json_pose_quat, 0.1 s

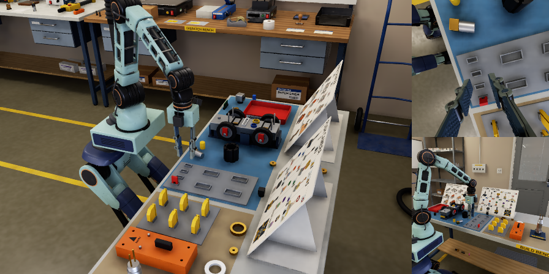R 367 -185 100, 0 1 -100, 100 0 0, 36. Base. Camera 877 -1221 848, -33 79 -51, 93 37 -3
{"arm": {"position": [0.367, -0.185, 0.100], "rotation": [0.002, -0.706, -0.708, -0.002], "gripper": 0.036}, "base": [0.000, 0.000, 0.000]}

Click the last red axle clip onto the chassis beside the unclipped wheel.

{"arm": {"position": [0.359, -0.234, 0.088], "rotation": [-0.001, -0.706, -0.708, 0.001]}}
